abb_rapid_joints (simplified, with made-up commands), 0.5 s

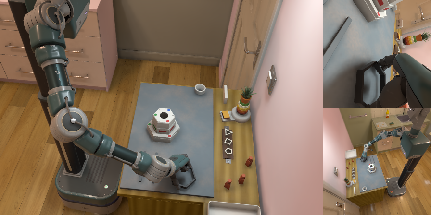R joints 37 52 -64 58 128 -40 -125, 562 -327 39, 44 -4 -90, 15 99 3, 93, tips 15 -6 125, 24 103 125, 6 102 125, -10 40 61, -21 40 55. Torso joints 916. Base. Camera 569 -993 1178, -10 66 -75, 98 17 2
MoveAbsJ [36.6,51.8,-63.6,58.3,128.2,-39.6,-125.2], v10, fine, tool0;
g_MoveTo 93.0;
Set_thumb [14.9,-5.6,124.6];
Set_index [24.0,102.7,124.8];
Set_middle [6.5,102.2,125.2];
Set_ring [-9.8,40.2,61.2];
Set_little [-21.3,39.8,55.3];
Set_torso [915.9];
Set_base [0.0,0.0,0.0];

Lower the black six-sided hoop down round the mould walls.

MoveAbsJ [44.5,64.0,-71.1,80.9,122.0,-36.6,-108.9], v200, fine, tool0;
g_MoveTo 77.8;
Set_thumb [15.1,0.7,125.9];
Set_index [24.0,99.1,125.7];
Set_middle [6.4,100.0,125.3];
Set_ring [-9.8,41.6,59.9];
Set_little [-21.0,40.4,54.6];
Set_base [0.0,0.1,0.0];
